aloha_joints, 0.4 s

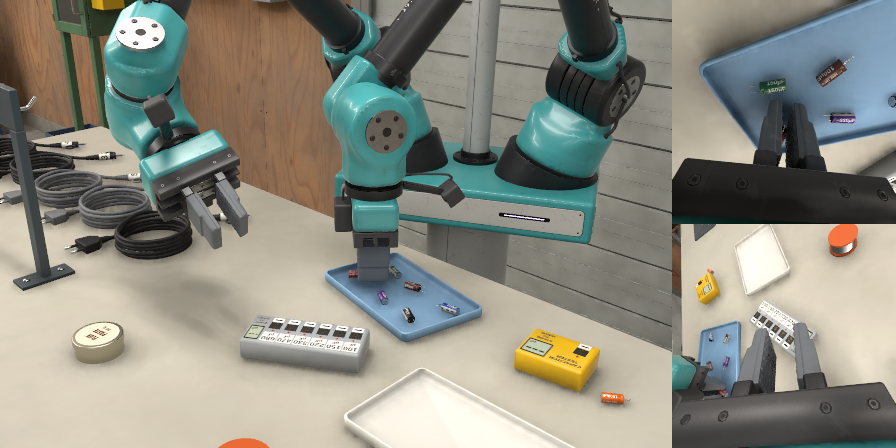R joints -1 46 76 53 41 -85, 770 -130 135, 42 75 -51, 77 -60 -24, 21. L joints -28 51 102 -28 40 163, 602 -19 22, 0 0 -100, 93 36 0, 8. Camera 1389 225 435, -86 -32 -39, -35 94 -1
[-0.481, 0.883, 1.784, -0.497, 0.703, 2.843, 0.09, -0.016, 0.798, 1.327, 0.919, 0.717, -1.477, 0.22]

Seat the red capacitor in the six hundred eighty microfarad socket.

[-0.454, 0.850, 1.662, -0.255, 0.730, 2.513, 0.00, -0.016, 0.799, 1.326, 0.919, 0.717, -1.476, 0.22]
